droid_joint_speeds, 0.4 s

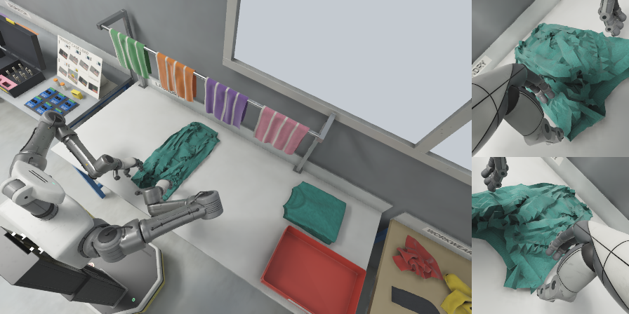R joints 79 50 -122 137 7 -70 118, 461 -97 74, 0 0 -100, 96 28 0, 55, tips 13 15 134, 25 86 135, 7 86 136, -12 87 131. L joints 60 56 -101 138 9 -74 100, 466 120 75, 0 0 -100, -97 26 0, 55, tips 13 -15 134, 25 -87 135, 7 -86 135, -11 -87 131. Torso joints 759. Base. Camera 81 -645 1461, 50 20 -84, 52 -85 11

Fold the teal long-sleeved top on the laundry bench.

[-0.05, -0.10, -0.01, -0.05, 0.00, -0.08, 0.10, 0.47, 0.000, 0.000, 0.000, 0.000, 0.000, 0.000, 0.000, 0.000, 0.000, 0.000, 0.000, 0.000, -0.07, -0.10, -0.02, -0.04, -0.07, -0.08, 0.05, 0.47, 0.000, 0.000, 0.000, 0.000, 0.000, 0.000, 0.000, 0.000, 0.000, 0.000, 0.000, 0.000, 0.000, 0.000, 0.000, 0.000]
